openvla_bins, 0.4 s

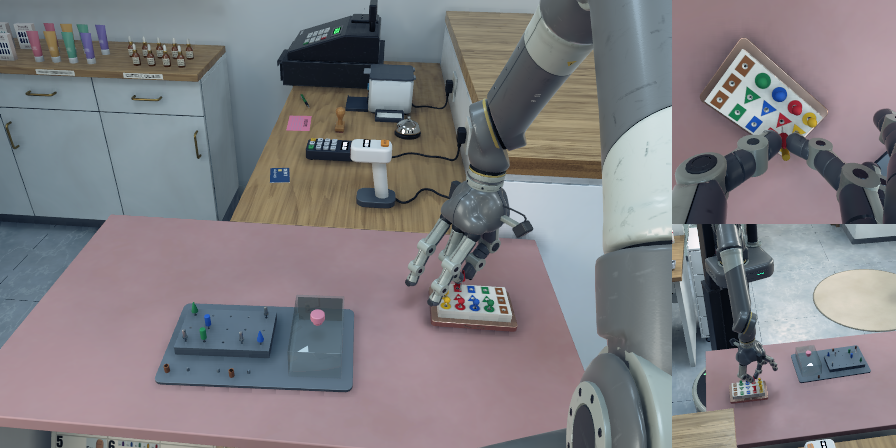R 230 84 979, -7 86 51, -84 23 -49, 3, tips 0 -14 175, 30 95 177, 0 12 177, -30 94 176. Base. Camera 697, 1 -84 -55

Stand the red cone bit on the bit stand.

128 134 132 128 128 128 0 128 128 128 128 128 128 128 128 128 128 128 128 128 128 128
